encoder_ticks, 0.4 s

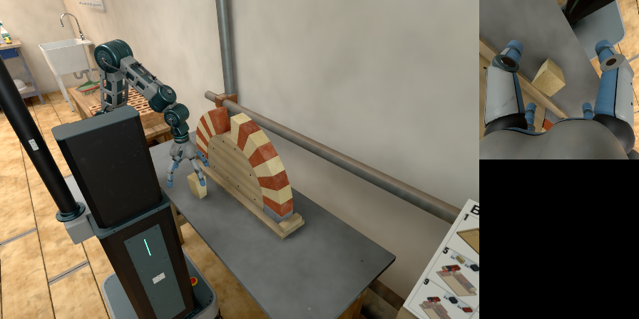R joints 40 108 13 128 0 39 -156, -65 -268 130, 1 0 -100, 99 14 1, 160, tips 0 -91 158, 92 0 158, 0 92 158, -92 0 158. Torso joints 595. Base. Camera -980 95 821, 69 -47 -56, -60 -80 -7
2501,3275,2198,3509,2044,2490,277,160,0,-91,158,92,0,158,0,92,158,-92,0,158,595,0,0,2048

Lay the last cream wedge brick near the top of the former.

2506,3234,2215,3475,2044,2506,313,126,0,-71,158,70,0,158,0,71,158,-70,0,158,595,0,0,2048
